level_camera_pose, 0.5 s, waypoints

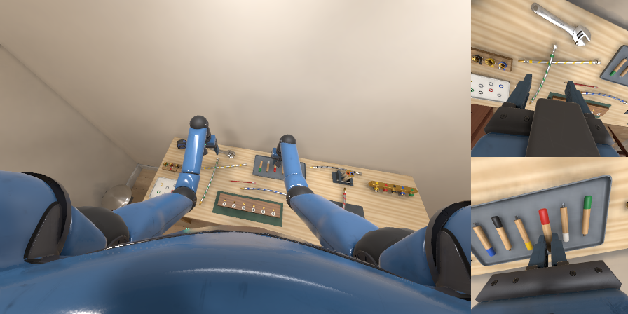R 251 863 462, -4 100 1, -98 -4 21, 13. L -141 737 462, 7 100 0, 100 -7 -7, 69. Base. Camera 920, 0 86 50, 100 0 0
R563716365496600501402496521013 L465684366507600500600493493069 B500500500

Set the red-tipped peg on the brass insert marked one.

R554708361480598502415482550007 L473686358526597498596474494047
